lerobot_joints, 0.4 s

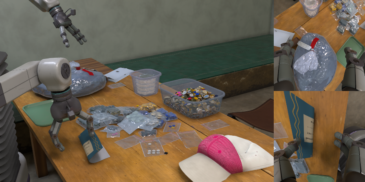R joints 31 49 -53 131 26 -85 -137, 469 -193 60, 13 4 -99, -93 -33 -14, 87, tips 0 -57 144, 12 47 147, -12 47 146. L joints 64 119 -79 126 -52 22 -138, 474 425 240, 45 -32 -84, -44 -89 10, 126, tips 0 76 145, 12 -74 147, -12 -74 147. Torso joints 46. Camera 549 -1233 590, 11 93 -34, 99 -13 -4
{"right_j1.pos": 30.8, "right_j2.pos": 49.1, "right_j3.pos": -52.5, "right_j4.pos": 131.3, "right_j5.pos": 26.0, "right_j6.pos": -85.4, "right_j7.pos": -136.7, "right_grip.pos": 69, "right_thumb_x.pos": 0.0, "right_thumb_y.pos": -57.2, "right_thumb_z.pos": 143.9, "right_index_x.pos": 11.5, "right_index_y.pos": 46.6, "right_index_z.pos": 146.6, "right_middle_x.pos": -11.5, "right_middle_y.pos": 46.7, "right_middle_z.pos": 146.4, "left_j1.pos": 64.4, "left_j2.pos": 119.2, "left_j3.pos": -79.0, "left_j4.pos": 126.1, "left_j5.pos": -51.7, "left_j6.pos": 21.9, "left_j7.pos": -138.4, "left_grip.pos": 100, "left_thumb_x.pos": 0.0, "left_thumb_y.pos": 75.5, "left_thumb_z.pos": 145.3, "left_index_x.pos": 11.5, "left_index_y.pos": -74.1, "left_index_z.pos": 146.7, "left_middle_x.pos": -11.5, "left_middle_y.pos": -74.2, "left_middle_z.pos": 146.7, "t1.pos": 45.6}

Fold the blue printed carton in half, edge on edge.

{"right_j1.pos": 34.8, "right_j2.pos": 43.7, "right_j3.pos": -54.5, "right_j4.pos": 128.6, "right_j5.pos": 24.8, "right_j6.pos": -87.7, "right_j7.pos": -136.4, "right_grip.pos": 62, "right_thumb_x.pos": 0.0, "right_thumb_y.pos": -48.7, "right_thumb_z.pos": 145.5, "right_index_x.pos": 11.5, "right_index_y.pos": 47.3, "right_index_z.pos": 146.5, "right_middle_x.pos": -11.5, "right_middle_y.pos": 47.4, "right_middle_z.pos": 146.4, "left_j1.pos": 64.3, "left_j2.pos": 119.2, "left_j3.pos": -78.9, "left_j4.pos": 126.1, "left_j5.pos": -51.8, "left_j6.pos": 21.9, "left_j7.pos": -138.4, "left_grip.pos": 100, "left_thumb_x.pos": 0.0, "left_thumb_y.pos": 74.9, "left_thumb_z.pos": 145.7, "left_index_x.pos": 11.5, "left_index_y.pos": -73.8, "left_index_z.pos": 146.9, "left_middle_x.pos": -11.5, "left_middle_y.pos": -74.8, "left_middle_z.pos": 146.5, "t1.pos": 45.5}
